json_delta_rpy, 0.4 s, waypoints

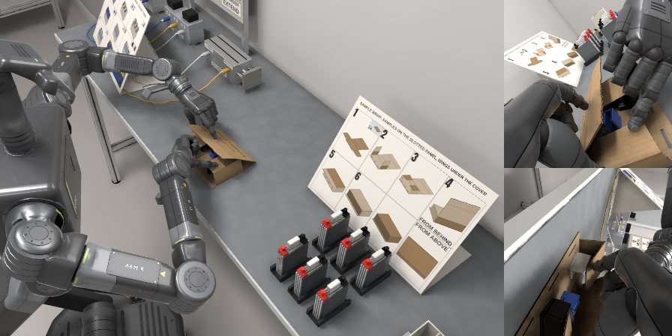R 409 169 46, 76 35 -55, -43 90 -2, 69, tips 10 -8 123, 16 107 123, 6 44 74, -10 40 66, -22 39 59. L 433 246 62, 23 -35 -91, -49 76 -42, 65, tips 15 12 123, 17 -94 127, 6 -43 74, -10 -40 66, -21 -40 59. Base. Camera 324 -851 1055, 15 67 -72, 97 -23 0

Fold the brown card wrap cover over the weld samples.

{"right": {"position": {"x": -0.1, "y": -1.8, "z": -5.4}, "rotation": {"roll": 0.7, "pitch": 0.9, "yaw": 0.1}, "grip": 0.70, "thumb": {"thumb_x": 9.1, "thumb_y": 1.3, "thumb_z": 1.0}, "index": {"index_x": 1.7, "index_y": 2.8, "index_z": -1.3}, "middle": {"middle_x": 0.0, "middle_y": 0.0, "middle_z": 0.1}, "ring": {"ring_x": 0.0, "ring_y": 0.0, "ring_z": 0.1}, "little": {"little_x": 0.2, "little_y": 0.1, "little_z": -0.2}}, "left": {"position": {"x": 9.4, "y": -17.2, "z": -0.7}, "rotation": {"roll": -0.9, "pitch": -0.8, "yaw": 2.1}, "grip": 0.58, "thumb": {"thumb_x": 0.1, "thumb_y": -0.2, "thumb_z": 0.2}, "index": {"index_x": -0.9, "index_y": 0.5, "index_z": 0.1}, "middle": {"middle_x": 0.0, "middle_y": 0.0, "middle_z": -0.4}, "ring": {"ring_x": 0.1, "ring_y": 0.0, "ring_z": -0.2}, "little": {"little_x": 0.2, "little_y": 0.0, "little_z": 0.0}}}
